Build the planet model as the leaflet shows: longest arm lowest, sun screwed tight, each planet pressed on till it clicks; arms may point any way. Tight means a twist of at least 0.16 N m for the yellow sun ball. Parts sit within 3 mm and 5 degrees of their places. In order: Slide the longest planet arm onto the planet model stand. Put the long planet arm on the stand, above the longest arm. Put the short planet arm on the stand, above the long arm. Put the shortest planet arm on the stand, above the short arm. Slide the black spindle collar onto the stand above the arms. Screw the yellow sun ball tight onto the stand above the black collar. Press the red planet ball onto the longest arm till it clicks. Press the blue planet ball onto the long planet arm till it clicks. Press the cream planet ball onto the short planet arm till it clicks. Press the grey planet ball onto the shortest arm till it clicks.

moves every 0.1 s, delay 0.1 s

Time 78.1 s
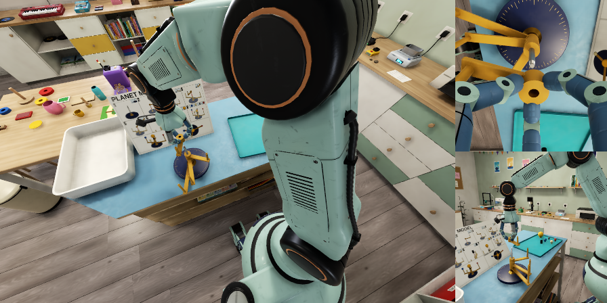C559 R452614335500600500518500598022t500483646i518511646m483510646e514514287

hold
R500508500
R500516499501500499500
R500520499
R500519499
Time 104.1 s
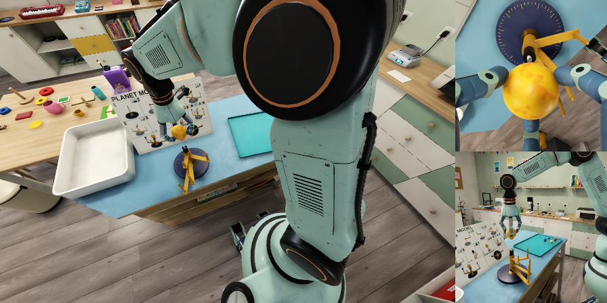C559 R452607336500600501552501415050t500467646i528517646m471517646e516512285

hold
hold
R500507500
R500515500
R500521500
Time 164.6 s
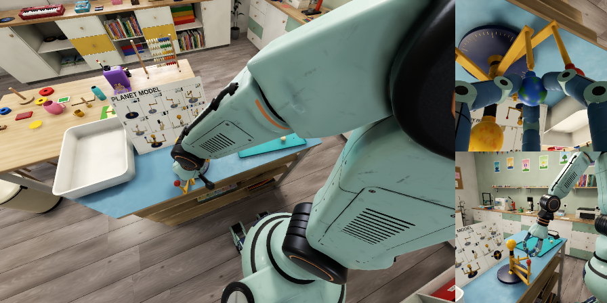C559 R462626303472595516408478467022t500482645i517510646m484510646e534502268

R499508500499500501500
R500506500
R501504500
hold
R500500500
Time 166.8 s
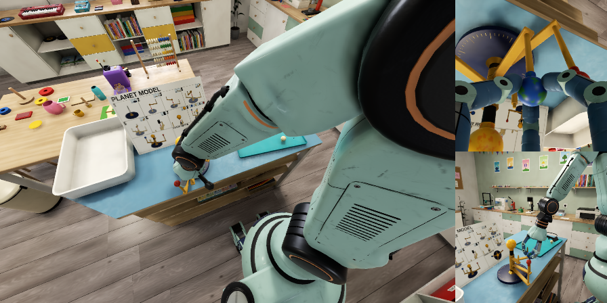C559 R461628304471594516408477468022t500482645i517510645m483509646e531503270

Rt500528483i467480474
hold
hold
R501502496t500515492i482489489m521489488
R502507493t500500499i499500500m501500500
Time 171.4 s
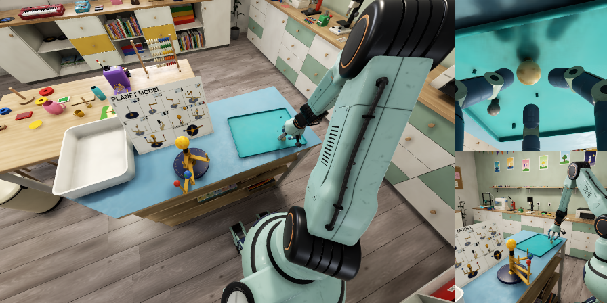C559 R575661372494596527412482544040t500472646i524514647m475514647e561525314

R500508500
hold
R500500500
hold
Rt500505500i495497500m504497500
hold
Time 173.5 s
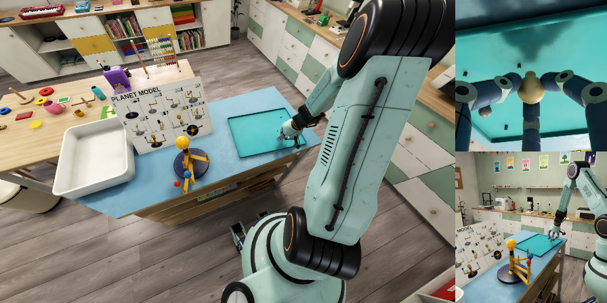C559 R571659370493596528410482540021t500481646i516509646m485509646e558523313

R456483481499490500500
R453482480499489500500
R452482479499488501500t500525486i469481478m528484480
R452482479499488501500t500528484i466479474m531482476
R452482480500489501500t500530481i464478470m533480472
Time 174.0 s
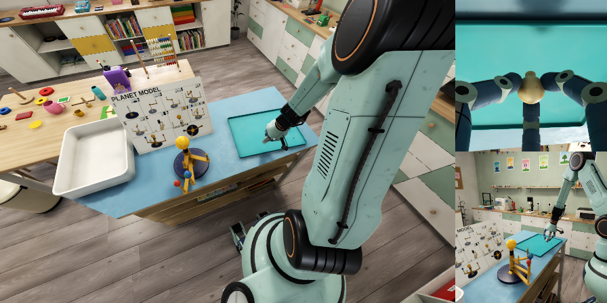C559 R547650360488596524404483523020t500481646i516509646m485509646e547514301

R452482480500489501500
R452482480499489501500
R452482480499489501500
R452481480500489501500
R452481480500489502500
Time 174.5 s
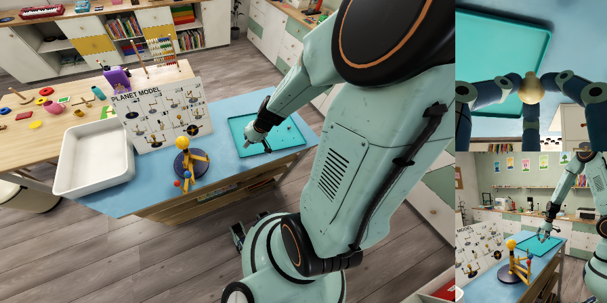C559 R520640348483596521402482502020t500482646i516510646m485509646e539507287

R451481479500488502500
R452482480500488501500
R452482481500489501500
R454482481500490502500
R460484483500491502500
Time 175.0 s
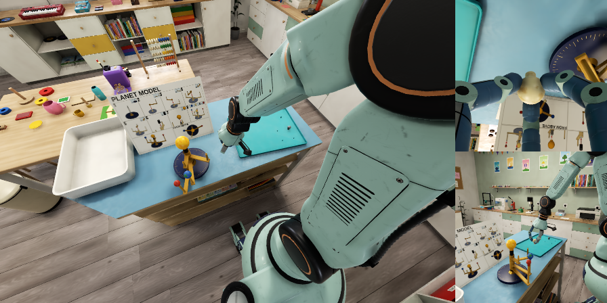C559 R494630337478596518404481481020t500482646i516510646m485509646e536504276

R467487487500492502500
R474490491500494501500
R483494494500496501500
R492497497t500528483i467478473m531482475
Rt500522488i473481481m525486483
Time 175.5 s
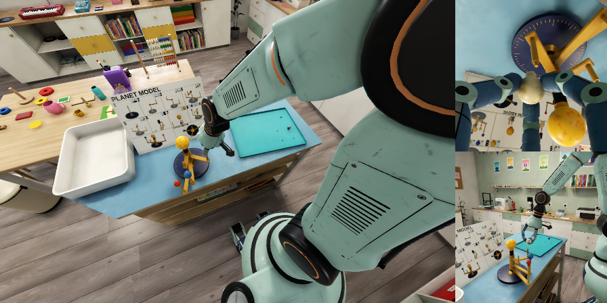C559 R477623330474595516407480469020t500482646i516510646m485509646e535503273

Ri474482481
Rm524486483
R499501499i473482481
R499506499501500499500
R499510498
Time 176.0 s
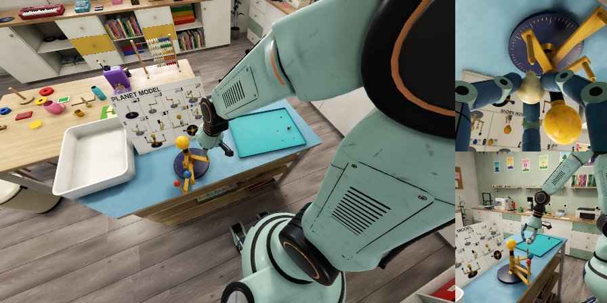C559 R476623330473595516407479469020t500481646i516509646m485509646e535503273

R499511498501500499500
R499509499
R500507500
R500506500
R500504500
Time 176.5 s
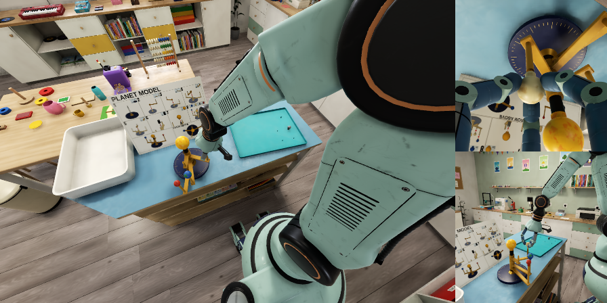C559 R476628329475595517407481468020t500481646i516509646m485509646e533504275

hold
hold
R501504500
R501508500
R501509500t501524487i472480479m526484482
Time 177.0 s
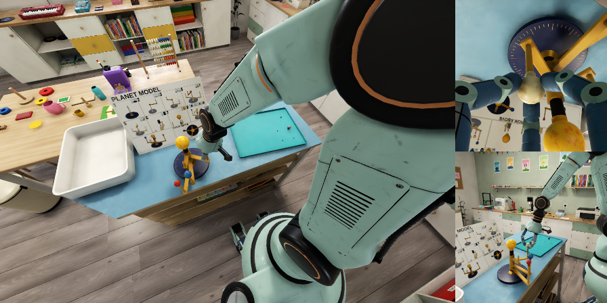C559 R476630329475595517407481468020t500481646i516509646m485509645e532504276

R500511499t501526485i469479476m529482479
R500510499t500529483i465479472m533481474
Rt500530481i464479470m534480472
R498503500
R497497500m534480473
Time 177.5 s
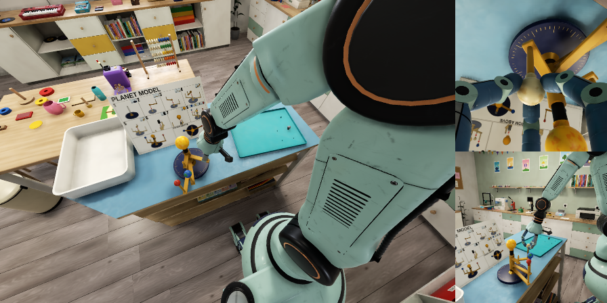C559 R477631329474595518407481468020t500482646i515510646m485509645e531505277

R497494501
R497492501
R497491501t500525486i469481477m529483479
R497492501t500521489i473483481m526485482
R498494500t500524487i470481477m530483478
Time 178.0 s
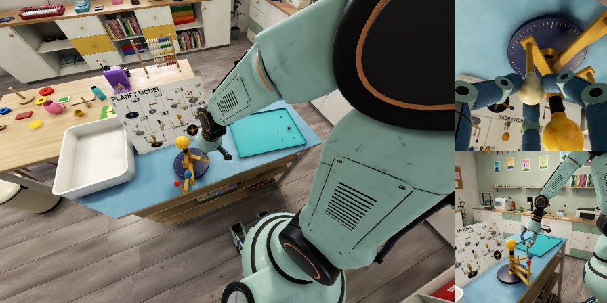C559 R475628329475595517407481468020t500482645i515511646m484509646e532504275

Rt500526485i467479473m533481474
Rt500529482i464477469m535479470
hold
R501498500t500522488i471482479m528483479
R503501499t500508497i489493495m511494495
R505505498t500499500i501500500m499501500
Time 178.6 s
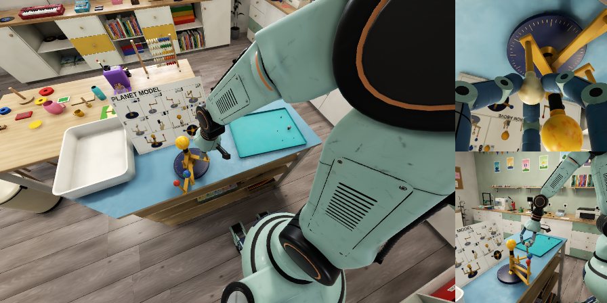C559 R475627329475595517407481468021t500482645i515511646m484509646e532504275

Rt500497500i503501500m497502500
Rt500495500i504502500m496502500
R501492500500502500500t500492500i507504499m493504500
R502483501499504501500t500493500i506503499m494503500
R508476503499507501500t500496500i504501500m496502500
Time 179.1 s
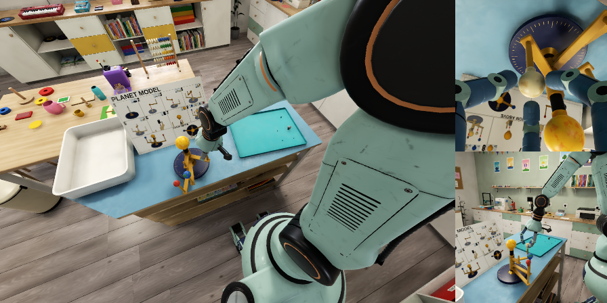C559 R476626329475595517406481470035t500474646i521514646m478513647e533504275

R515474508498510500500
R528484516498513499500
R539498522499514498500
R544509525500513497500
R545514526501512497500
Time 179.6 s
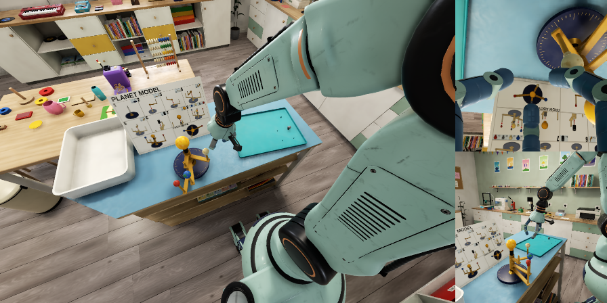C559 R490619337479596520402481491040t500472646i524514647m476514647e539502269

R545516526501512497500
R546517526501512497500
R546516526502512497500
R546516526502512497500
R546517525501512497500
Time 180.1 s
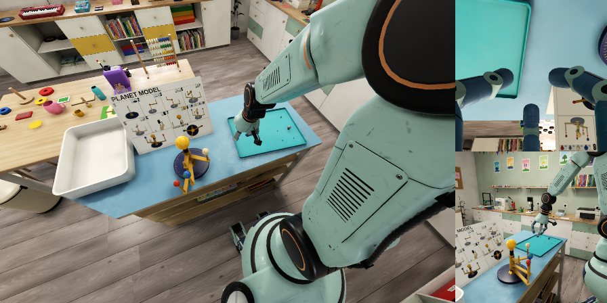C559 R515627352488596525402485513040t500472646i524514647m476514647e539503276

R545517526501512497500
R546516526501512497500
R546516526502512497500
R545516526502512497500
R545516526501512497500
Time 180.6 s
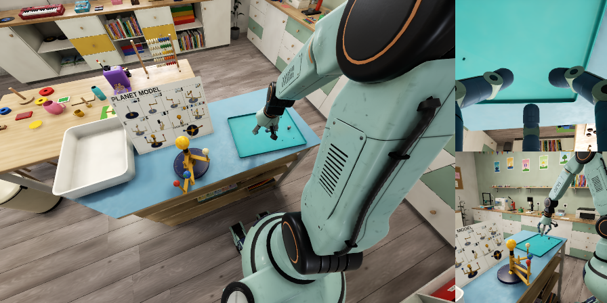C559 R540636366498596528407488535040t500472646i524514647m476514647e541508290

R546516526501512498500
R546517526501512498500
R546517526501512498500
R545516526501512497500
R544516525501512497500
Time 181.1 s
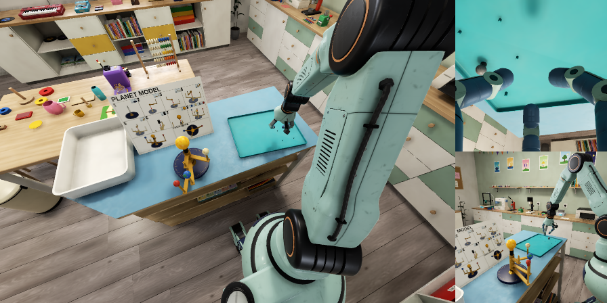C559 R565644380507596528417490554040t500472646i524514647m476514647e549517305

R543515524501511498500
R538513521501510498500
R531511518501508498500
R522509513501506498500
R514506508502504499500
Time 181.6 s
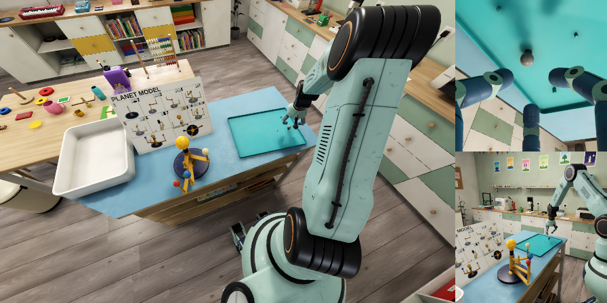C559 R585651392515595527428492569040t500472646i524514647m476514647e557527317

R507503504
hold
hold
R500500500
R500501500t500504501i497498500m503498500
R500508500
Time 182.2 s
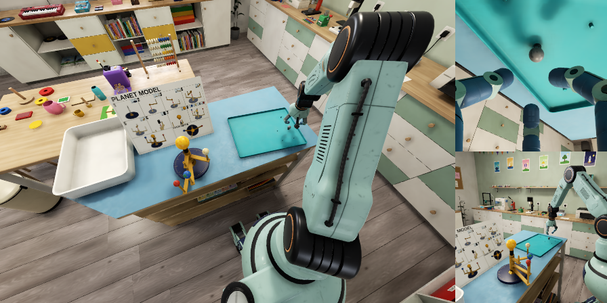C559 R588652393516595528429491570040t500472646i524514647m476514647e559529319

R499517501t500502500i496498499m504498499
R498524501t500511496i485491494m515491494
R498526501t500501500i499500500m501499500
R499522500
R500516500
